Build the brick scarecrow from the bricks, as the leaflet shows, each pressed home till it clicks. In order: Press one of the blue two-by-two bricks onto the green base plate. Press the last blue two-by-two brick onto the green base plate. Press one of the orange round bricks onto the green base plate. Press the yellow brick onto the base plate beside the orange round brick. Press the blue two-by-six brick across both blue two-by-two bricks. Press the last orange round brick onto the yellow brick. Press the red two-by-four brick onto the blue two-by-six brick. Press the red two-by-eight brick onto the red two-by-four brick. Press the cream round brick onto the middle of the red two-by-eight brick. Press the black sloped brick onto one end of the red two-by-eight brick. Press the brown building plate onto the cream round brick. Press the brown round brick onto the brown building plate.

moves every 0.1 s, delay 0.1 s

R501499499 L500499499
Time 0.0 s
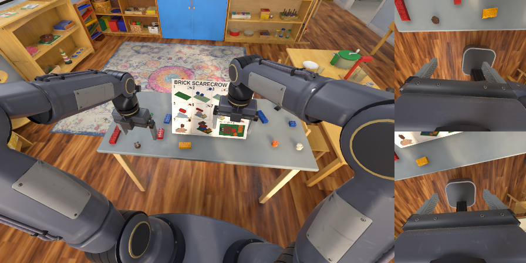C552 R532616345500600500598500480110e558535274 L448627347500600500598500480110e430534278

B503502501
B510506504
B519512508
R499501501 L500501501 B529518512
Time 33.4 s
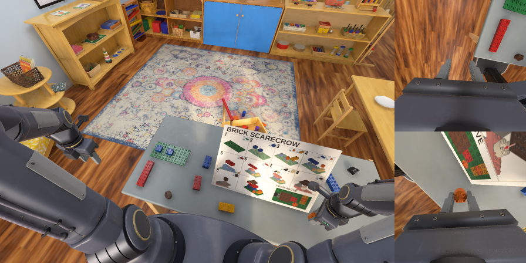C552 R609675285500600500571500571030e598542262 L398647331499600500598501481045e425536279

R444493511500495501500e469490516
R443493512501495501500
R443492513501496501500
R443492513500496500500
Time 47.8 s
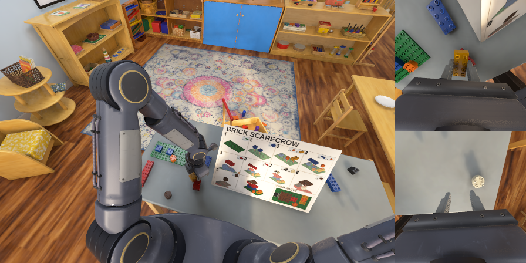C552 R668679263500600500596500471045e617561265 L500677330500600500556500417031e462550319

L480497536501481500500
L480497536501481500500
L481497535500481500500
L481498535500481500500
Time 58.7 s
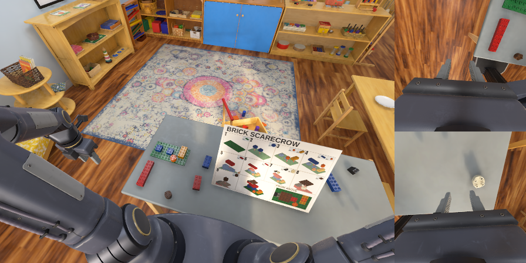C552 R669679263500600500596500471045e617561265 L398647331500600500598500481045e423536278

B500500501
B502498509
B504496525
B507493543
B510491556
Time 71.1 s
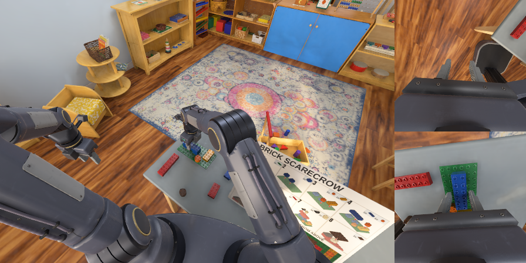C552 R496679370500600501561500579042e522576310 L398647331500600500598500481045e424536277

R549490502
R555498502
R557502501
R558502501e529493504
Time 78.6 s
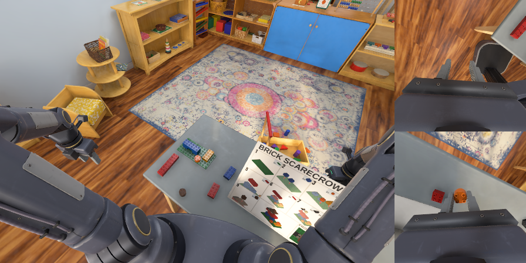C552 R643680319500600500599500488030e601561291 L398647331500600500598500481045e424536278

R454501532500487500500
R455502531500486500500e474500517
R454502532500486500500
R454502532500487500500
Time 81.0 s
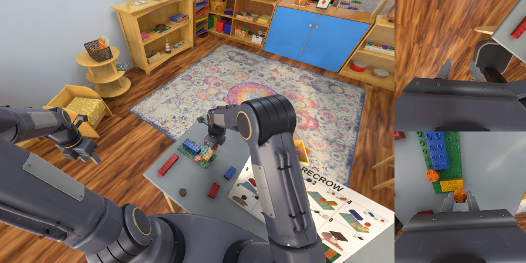C552 R520676361501600500561499579030e535562307 L398647331500600500598500481045e424536278

R494510496
R499509498
R501506500
R501503500
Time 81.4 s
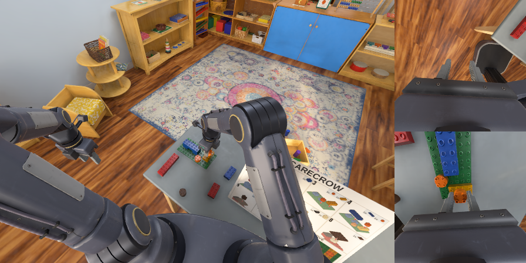C552 R516680359500600500561500579030e532564307 L398647331500600500598500481045e424536278

hold
hold
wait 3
R502499498
hold
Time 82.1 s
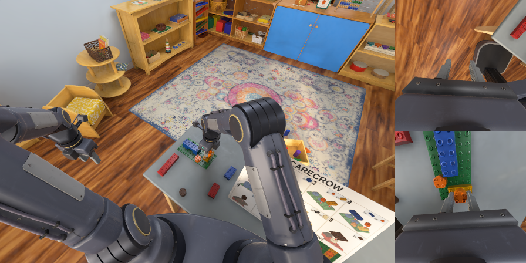C552 R516680359500600500561500579030e532565308 L398647331500600500598500481045e424536278

hold
hold
R500502499
R500505499500499500500
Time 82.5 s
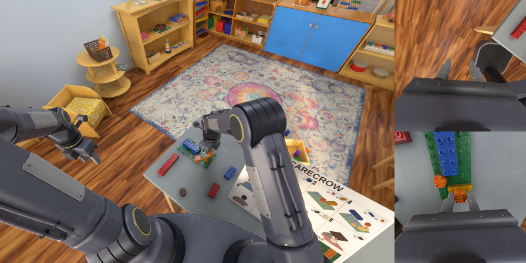C552 R516680359500600500561500579030e533565308 L398647331500600500598500481045e424536278

hold
R501502499
R501505499
R501510498
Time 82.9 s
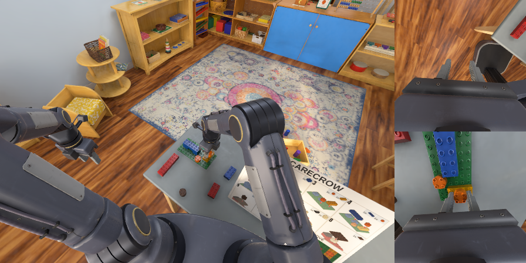C552 R516682359500600500560500580030e533565308 L398647331500600500598500481045e424536278

hold
hold
R501504498
R501500499500500500511
hold
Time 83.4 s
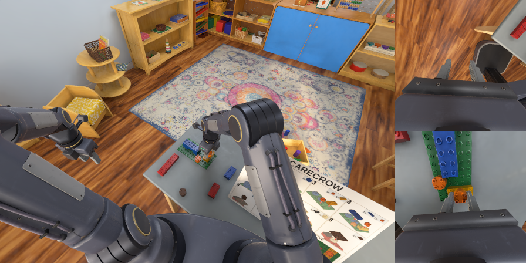C552 R516683359500600500560500580030e532566309 L398647331500600500598500481045e424536278

hold
hold
hold
hold
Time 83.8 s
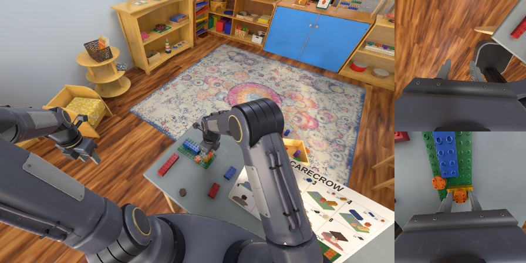C552 R516683359500600500560500580041e532566309 L398647331500600500598500481045e424536278

R500497499
R500488499
R501480496
R502478484500499500500
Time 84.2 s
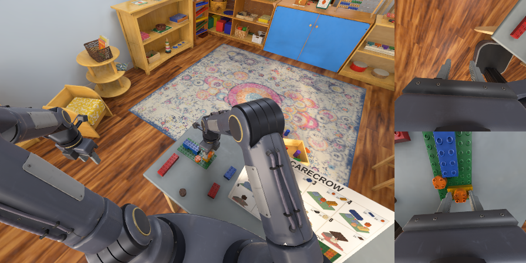C552 R516681359500600500560500580041e533565308 L398647331500600500598500481045e424536277

R504483469500498499536
R505491456500497500500
R506499449500497500500
R506504447500497500500
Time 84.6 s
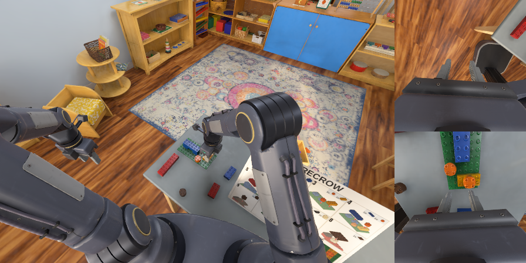C552 R517674348500600500558500581047e534555300 L398647331500600500598500481045e424536278

R506505446500497500500e496484480
R506505448500496500500
R506506453500497500500
R504509463499498500500
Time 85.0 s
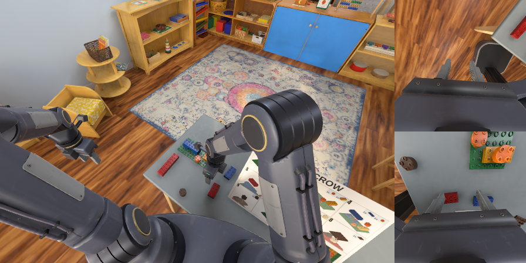C552 R520676326500600501554499584077e533548292 L398647331500600500598500481045e424536278

R503513476499498500500
R502514490
R501513496
R500507499
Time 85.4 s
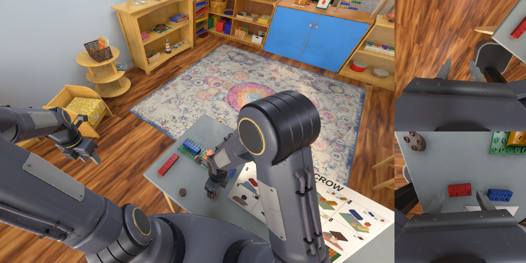C552 R521681315500600500552500586077e532549292 L398647331500600500598500481045e424536278

hold
hold
R500506499
R500511498
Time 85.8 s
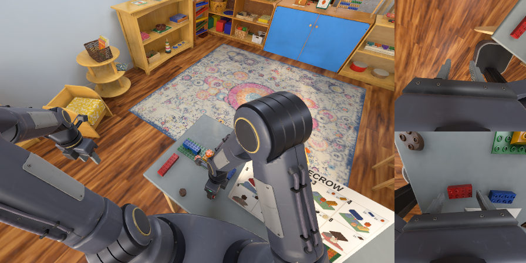C552 R521683315500600500552500586077e531550293 L398647331500600500598500481045e424536278

R500513498
R500510499
R501506499
hold
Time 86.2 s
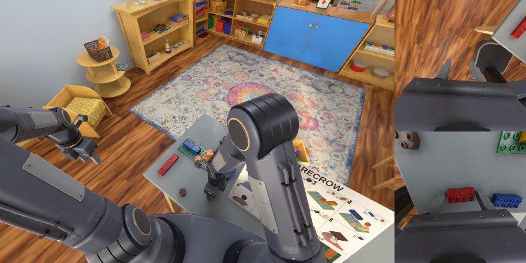C552 R520689315500600500552500586077e529554297 L398647331500600500598500481045e424536278

R501500499
R501500499500500500471
hold
hold
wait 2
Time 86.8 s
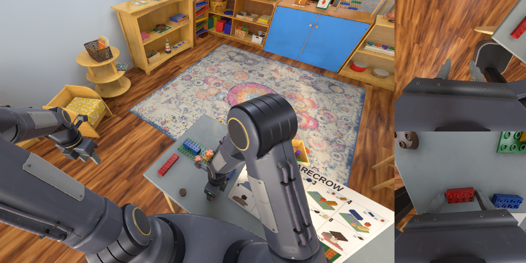C552 R520689315500600500552500586071e529554297 L398647331500600500598500481045e424536278

hold
R500498499
R500491499
R500483500500501500500
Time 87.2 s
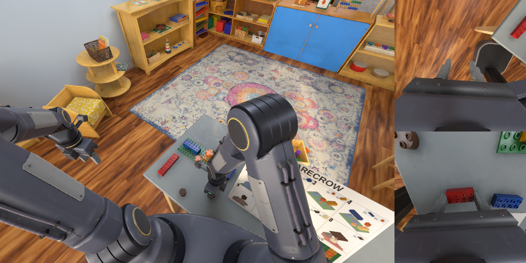C552 R520688315500600500552500586062e529554297 L398647331500600500598500481045e424536278

R499479503500508500500
R496479507500515500500
R492484514500519500500
R490491519500519500500
